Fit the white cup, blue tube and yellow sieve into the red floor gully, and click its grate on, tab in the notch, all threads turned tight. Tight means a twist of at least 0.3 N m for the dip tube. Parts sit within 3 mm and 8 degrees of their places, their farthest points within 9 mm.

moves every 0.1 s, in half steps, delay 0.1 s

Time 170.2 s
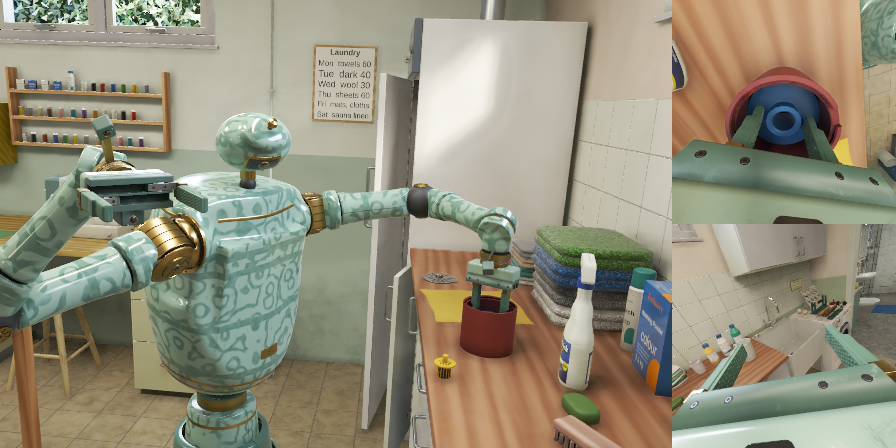C512 R450533417564508423423499436110e368584452 L596620557500600500416500554055e561562622

L500500500500392500500
L500500500500390500500e503520500
L499500501501390501500
L499498501501392501500
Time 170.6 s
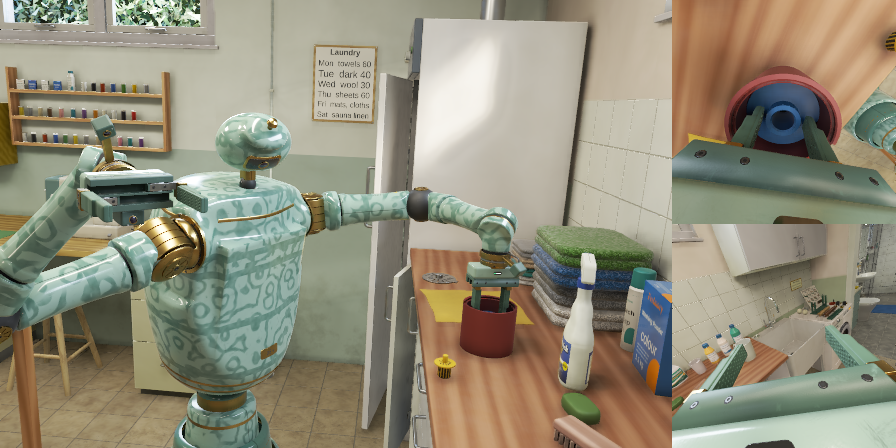C512 R450533417564508423423499436110e368584452 L596620557500600500403500476055e561565622

L500498500500392500500
L500500500500390500500
L499500501501390501500
L499500501501392501500
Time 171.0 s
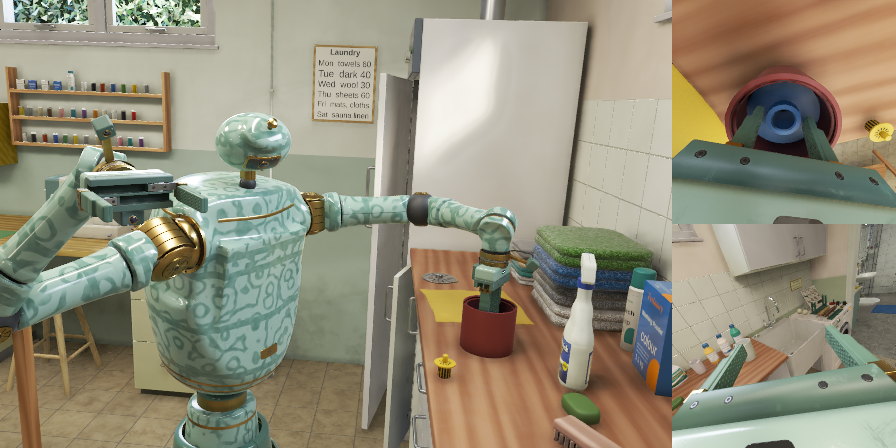C512 R450533417564508423423499436110e368584452 L596620557500600500450500414055e561568622

L500498500501392501500
L500500500501392501500
L499500501501392501500
L500498500501392499500
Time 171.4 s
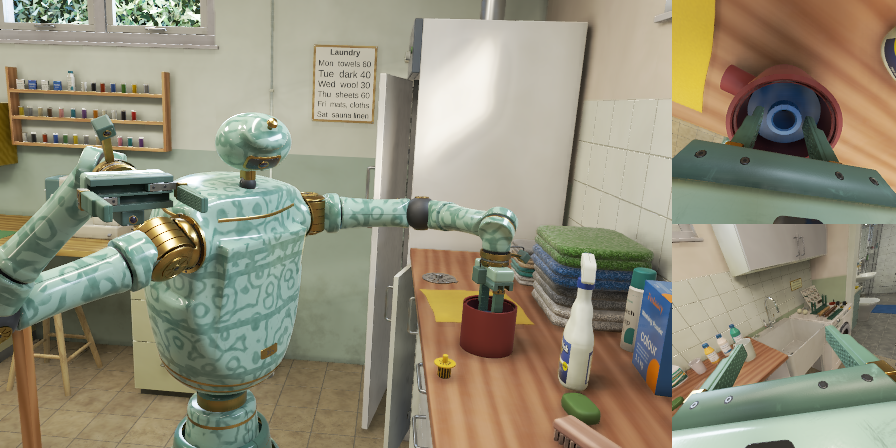C512 R450533417564508423423499436110e368584452 L596620557500600500527500404055e561570622

L500498500501390499500
L499500501501390501500
L499500501500392503500
L499500501501392501500
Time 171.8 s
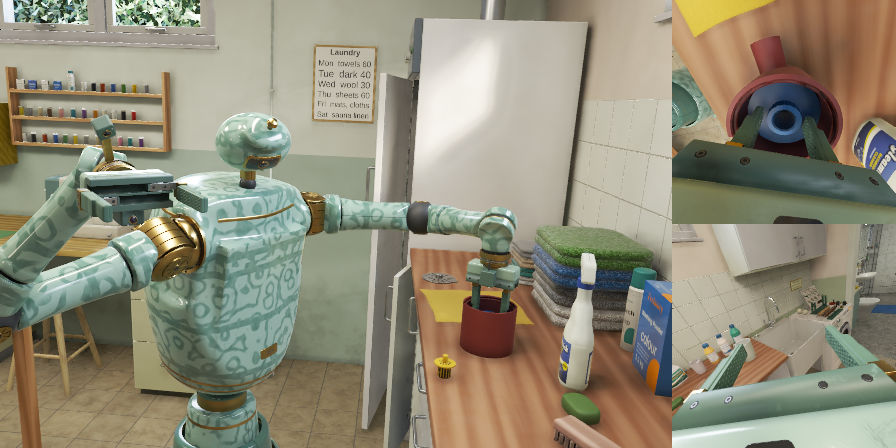C512 R450533417564508423423499436110e368584452 L595620557500600501588500453055e561574621

L499500501500398500500
L500500500500436500500
L501498501500476500500
hold
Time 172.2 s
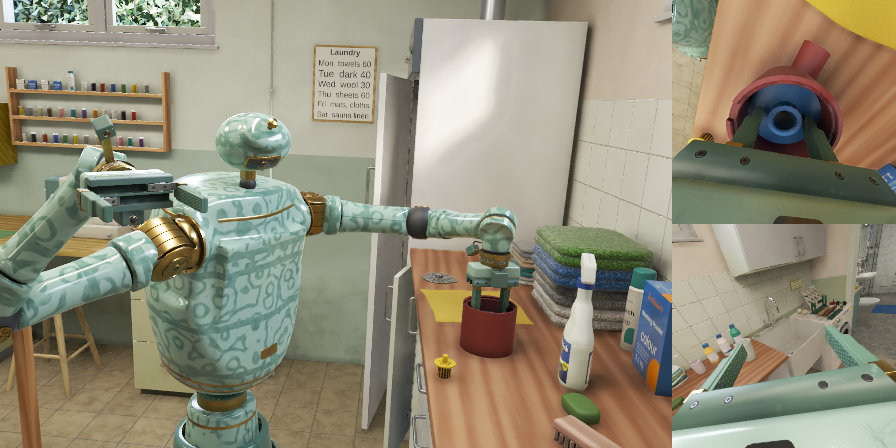C512 R450533417564508423423499436110e368584452 L595620558500600500598500518055e561577621

L499498501500500500483
hold
hold
hold
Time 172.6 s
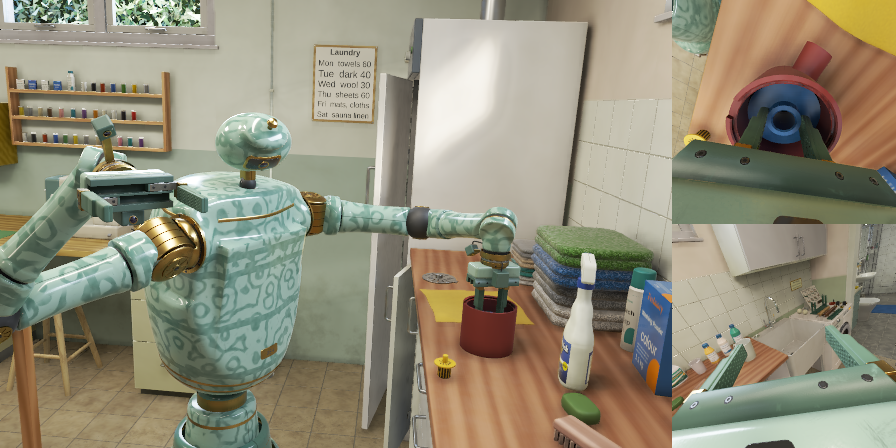C512 R450533417564508423423499436110e368584452 L596620558500600500598500520044e561577621

L500500500500502500493
L500500500500500500504
L500500500500500500500
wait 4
L500502500500522500500
L500508500500560500500
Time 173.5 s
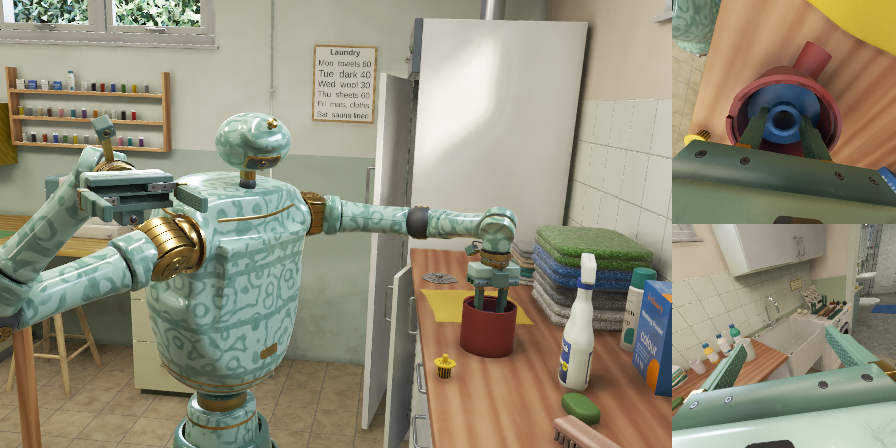C512 R450533417564508423423499436110e368584452 L596620558500600500598500520044e561577621

L501514499500588500500
L501520499499596499500
L501526499499598499500
L503532500500598500500
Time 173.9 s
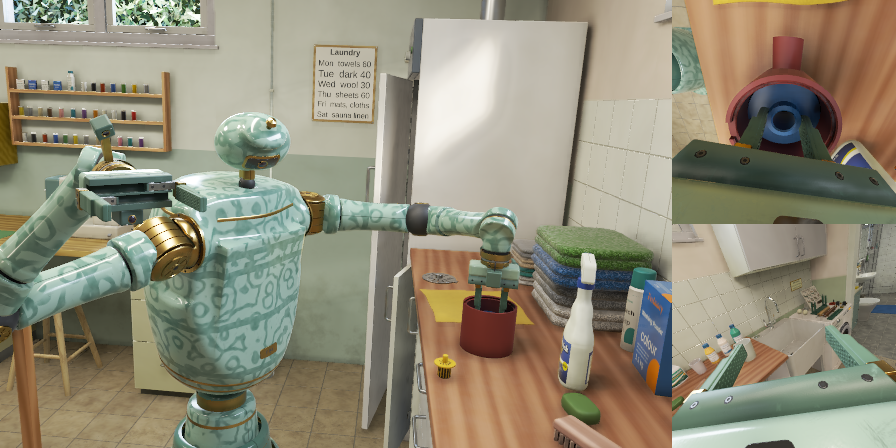C512 R449532417564508423423499436110e368584452 L596620558500600500594500466044e561574621

L503536500500600500500
L503536500500600500500
L503536500500598500500
L503536500500598500500
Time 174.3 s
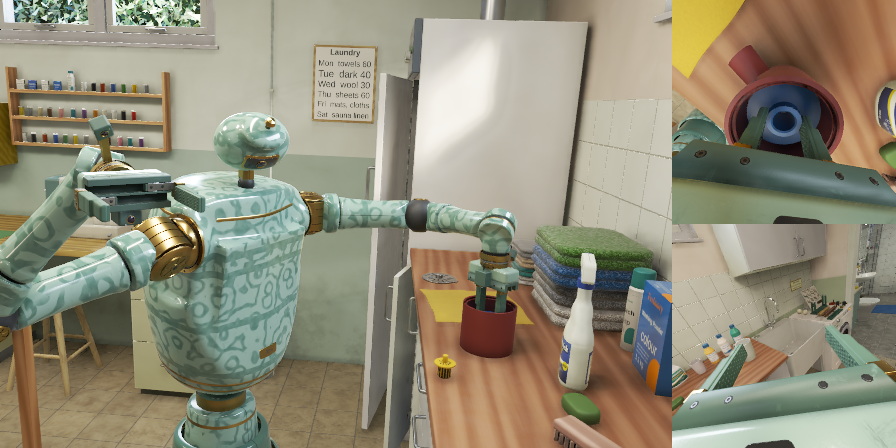C512 R449533417564508423423499436110e368584452 L596621558501600500548499412044e561572621

L501536499500598500500
L501536499500598500500
L501538499500600500500
L501538499500600500500
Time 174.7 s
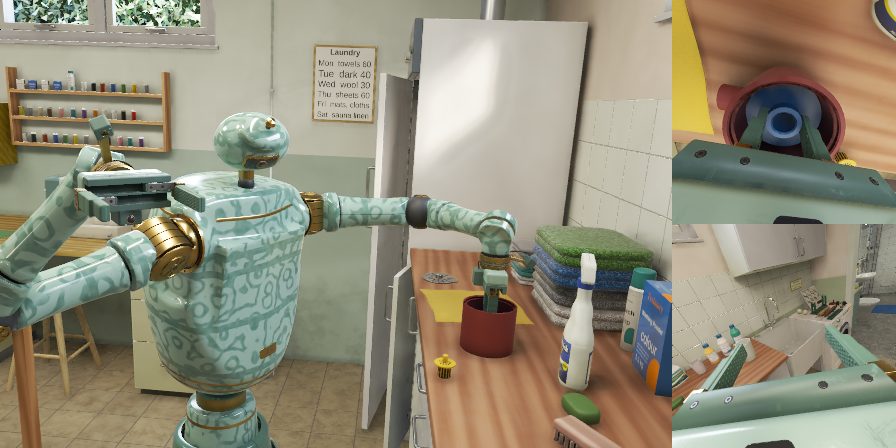C512 R449533417564508423423499436110e368584452 L596622558501600500479500402043e561569621

L501540499499594501500
L501540499499582501500
L501542499499572501500
L501542499499564501500
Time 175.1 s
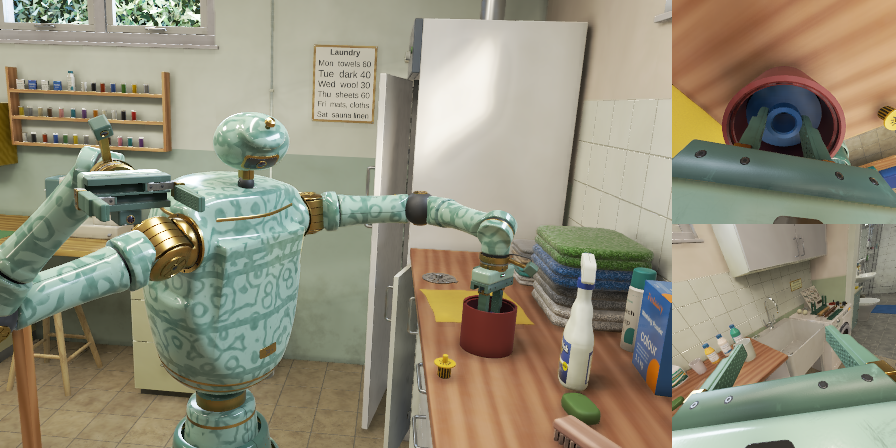C512 R449532417564507423423500436110e368584452 L596622557501600500423501436043e561567621

L501542499499556501500
L501542499499550501500
L501542499499538501500
L501542499499520501500
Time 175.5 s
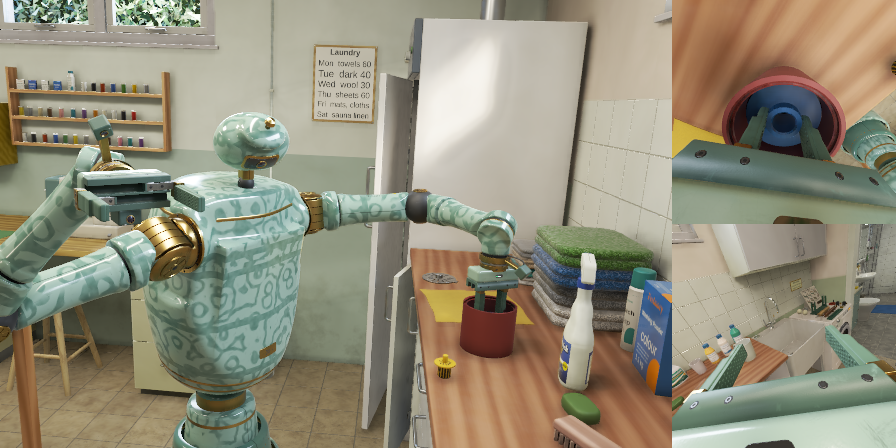C512 R449532417564507423423500436110e368584452 L596622557501600500404501472043e561566621

hold
hold
L501534499
L500524500
L499516501
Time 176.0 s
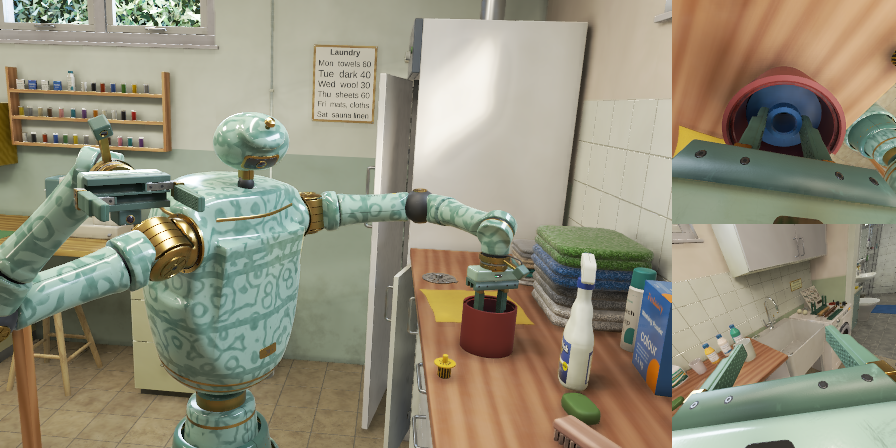C512 R449532417564508423423500436110e368584452 L596622557501600500403501475043e561565621

L499508501500512503511
hold
L500506500
hold
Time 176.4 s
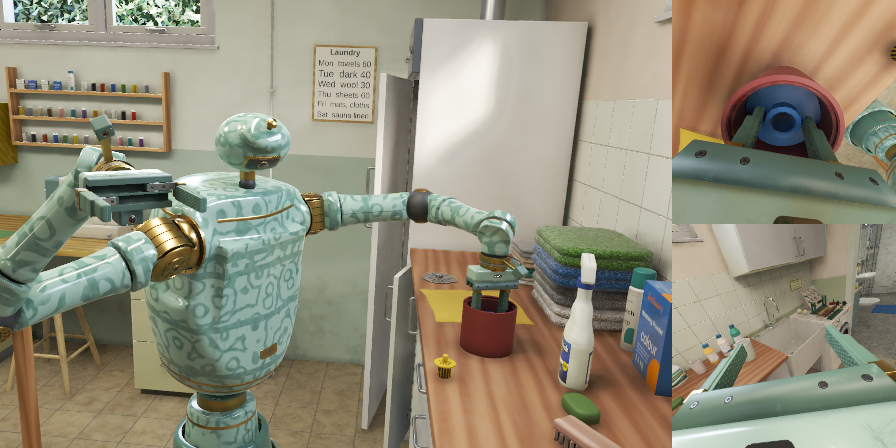C512 R449532417564508423423499436110e368584452 L595622557500600500402500479054e561565622

L500504500
L500494500
L500478500
L500450500
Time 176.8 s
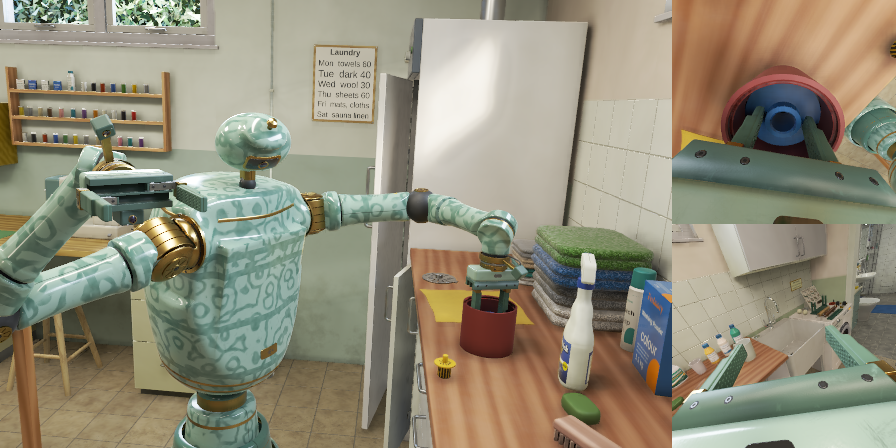C512 R450532417564508423423499436110e368584452 L595622558500600500402500481054e561565622

L496430496499500499500
L484432485491500498500
L472446472486500498485
L455468451477500496500
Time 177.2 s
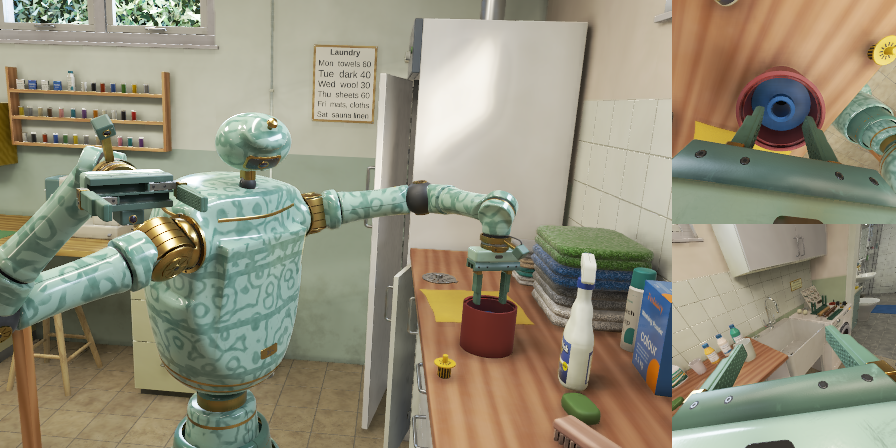C512 R450532417564508423423499436110e368584452 L594609556501600497402500481054e560559622

L441484434470498492500
L434494427466498493500
L431496424463498494500
L431500424461498492500
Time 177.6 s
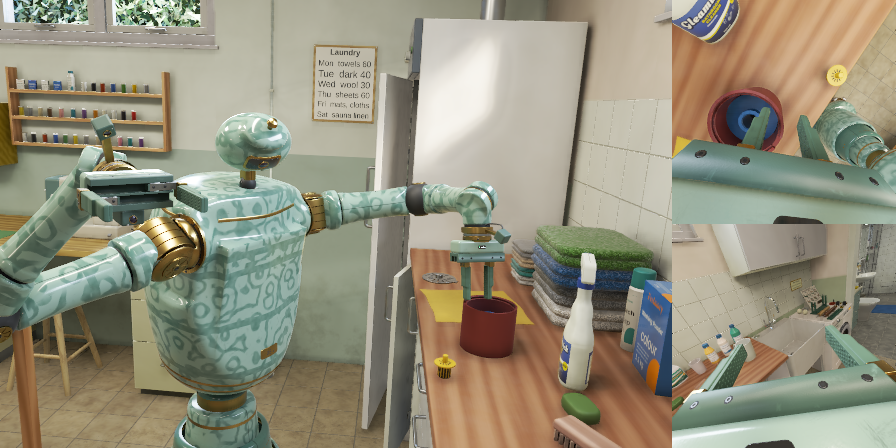C512 R450533417564508423423499436110e368584452 L583604543505597477402501480039e560562625

L434504427463498491500
L446520438464498492500
L458536448466498493500
L471552463467500495500
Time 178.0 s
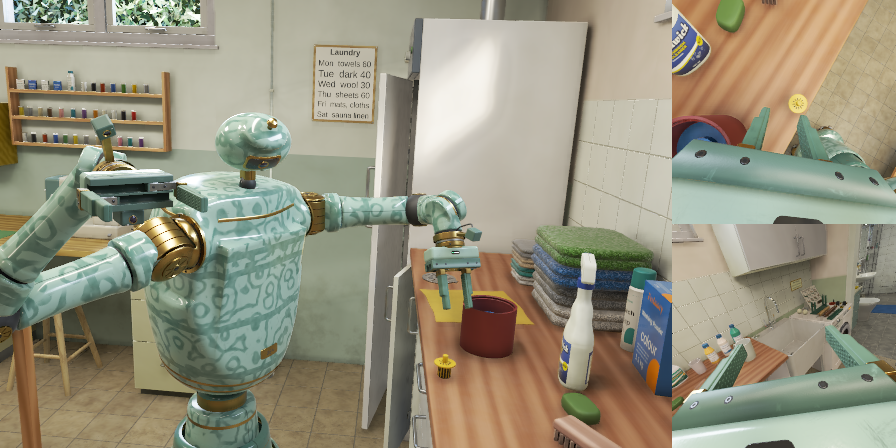C512 R450533417564508423423499436110e368584452 L569606528511587453402501479039e561570626

L482558475470500495500
L489548485479500497500
L492530490487500496500
L496516496
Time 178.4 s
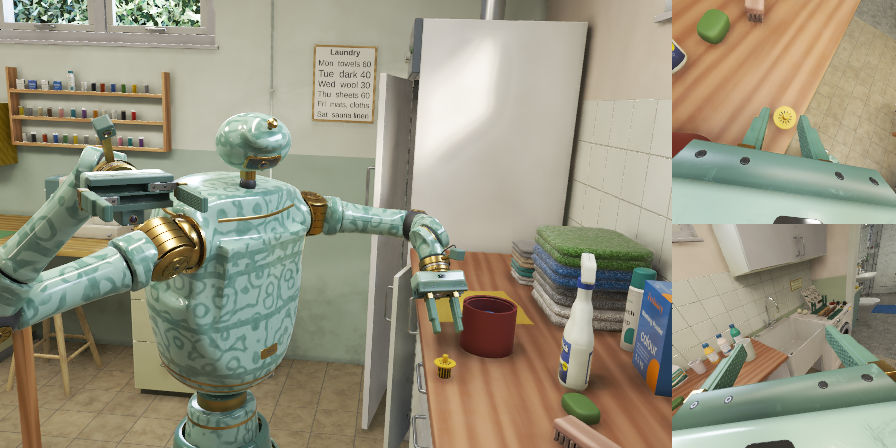C512 R450533417564508423423499436110e368584452 L564616522514576436402500478039e559582630

L496508499497500500500
hold
hold
hold
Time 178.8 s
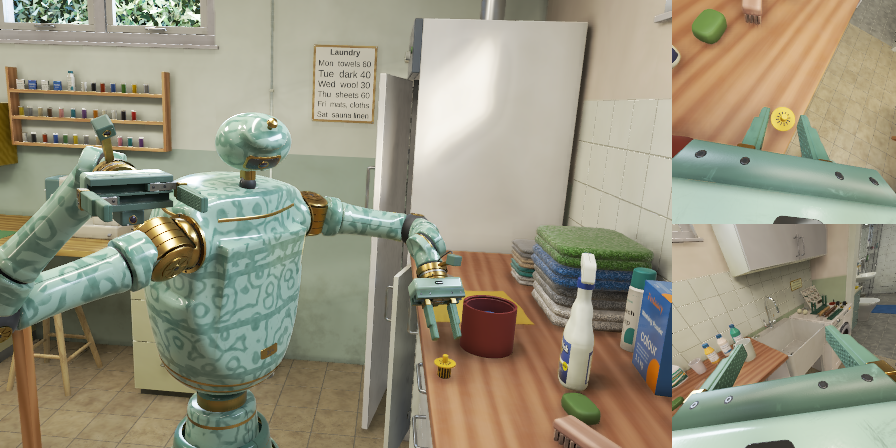C512 R450533417564508423423499436110e368584452 L563619522515573434402500478039e559584630

L500506497
L500514492
L499524486
L499530483
L499532483
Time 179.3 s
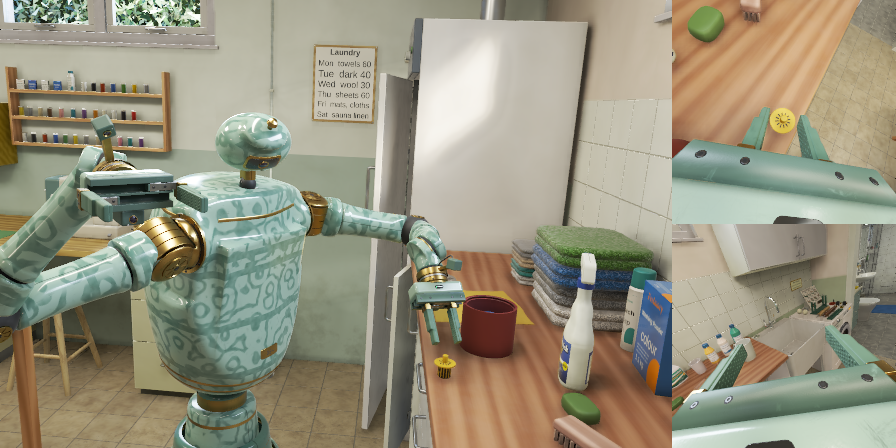C512 R450533417564508423423499436110e368584452 L563621520515574434402500478039e559585629

L499530486
L500520492
L500512497
hold
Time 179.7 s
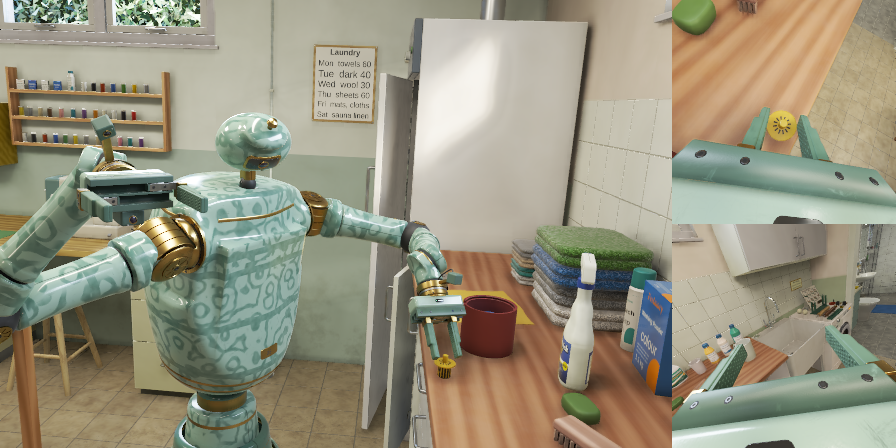C512 R450533417564508423423499436110e368584452 L563628517515574434402500478039e559589626

hold
L500498500500498500469
hold
L499500499
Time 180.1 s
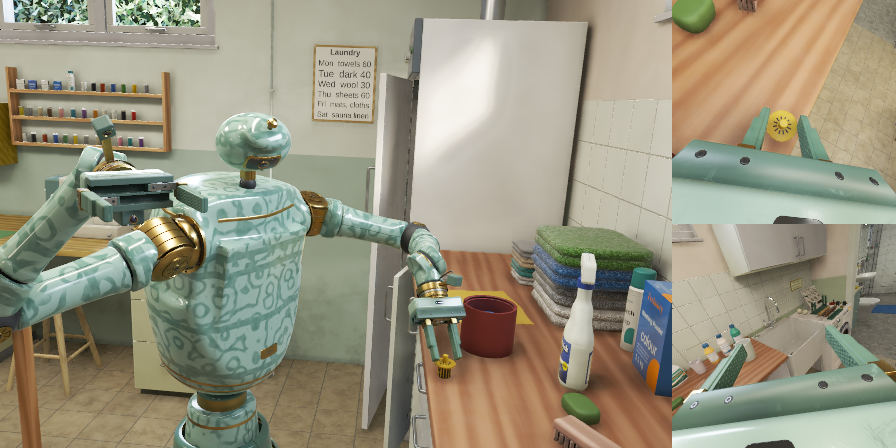C512 R450533417564508423423499436110e368584452 L563628517515574434402500478034e559589626

hold
hold
L499500501500500500497
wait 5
L500502503
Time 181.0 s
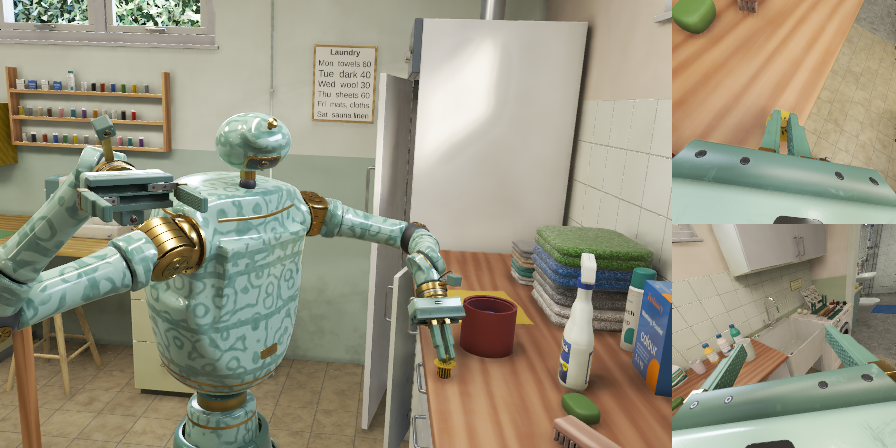C512 R450533417564508423423499436110e368584452 L563628516515573434403500478010e559589626

hold
hold
hold
L500492500
L501478501
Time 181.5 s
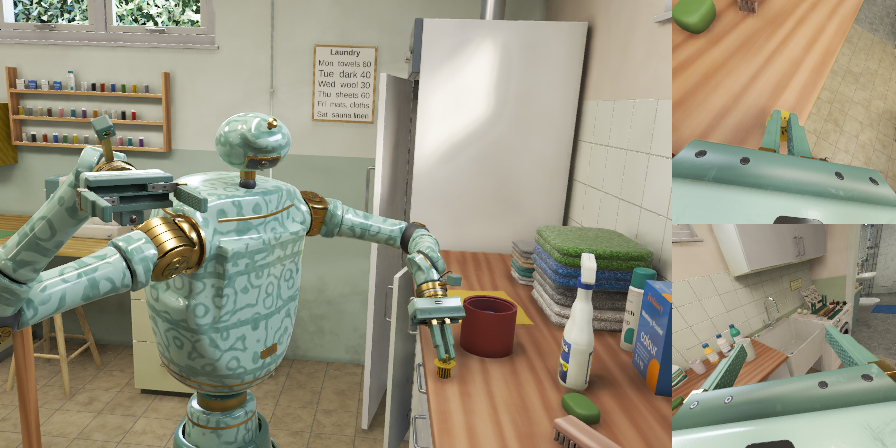C512 R450533417564508423423499436110e368584452 L563628517515573434403500478010e559589626

L505456507500498500500
L509440514500494500500
L520428526500486500500
L530420535500478500500
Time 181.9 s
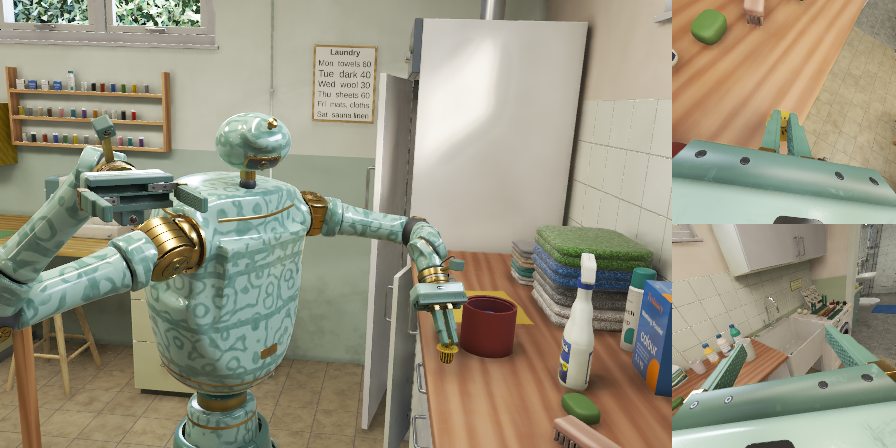C512 R450533417564508423423499436110e368584452 L565618519517574434403500474010e559585627

L536418543500474500500
L541420547500472500500
L542432552501472501500
L547444556501472501500
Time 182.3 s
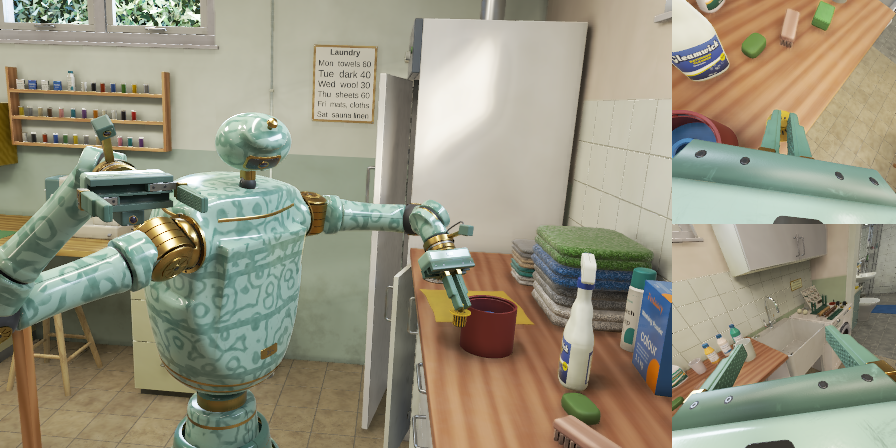C512 R450533417564508423423499436110e368584452 L573601528530573439410500456010e559577632

L551464560501474499500e489474536
L553480564501476499500e485482543
L553494567500476500500
L555500568500476500500
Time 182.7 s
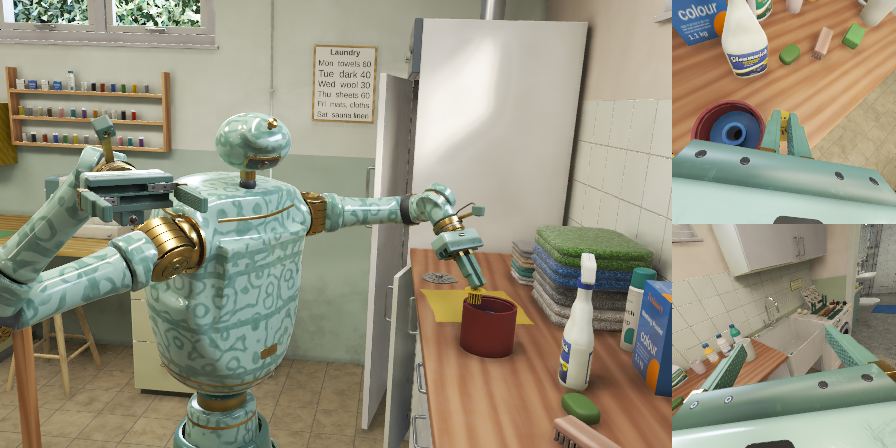C512 R450533417564508423423499436110e368584452 L584595541541574446420500440010e557571640

L553502564500476500500
L548500557500478500500
L533500541501486499500
L518502525501492499500
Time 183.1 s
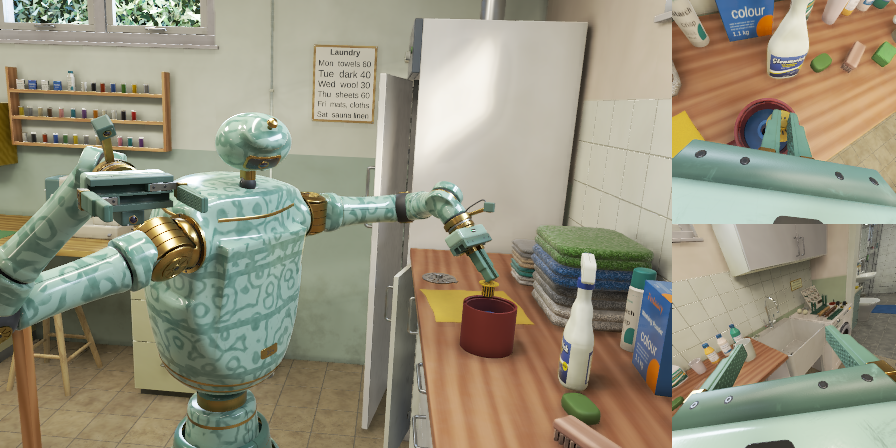C512 R450533417564508423423499436110e368584452 L595595554549574453431500428010e553571648

L508502512
L505500507500496500500
hold
L501498501
